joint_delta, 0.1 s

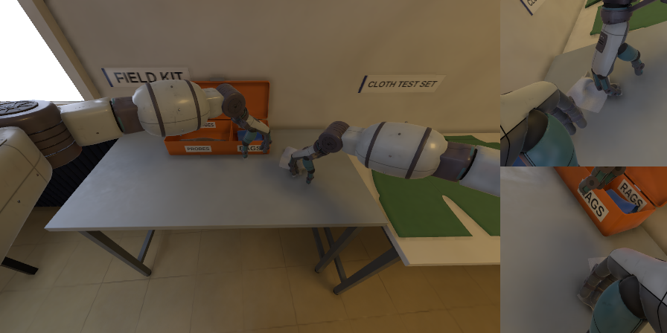R joints 97 52 -92 97 72 -53 17, 734 -228 851, -18 -11 -98, 82 52 -21, 60, tips 21 18 153, 30 98 154, 6 99 154. L joints 107 31 -93 90 83 -54 4, 774 -20 960, -7 9 -99, -55 83 11, 73, tips 21 -11 153, 30 -105 155, 6 -105 155. Torso joints 481. Base. Head 0 45. Camera 196 0 1447, 71 0 -71, 0 -100 0

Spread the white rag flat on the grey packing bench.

R500501500502500500501503t501498500i500501500m500502500 L496493502489506501483504t501502500i500499500m500498500 B500500500
